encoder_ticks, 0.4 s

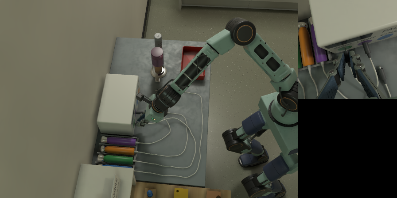R joints -127 -45 -119 100 -72 47 -117, 637 -154 66, 42 -21 -89, -42 -91 1, 13. Torso joints 284. Camera 737 630 1612, -9 -49 -87, -96 29 -6
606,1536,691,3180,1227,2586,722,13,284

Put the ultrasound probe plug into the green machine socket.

597,1523,686,3156,1220,2588,713,0,284
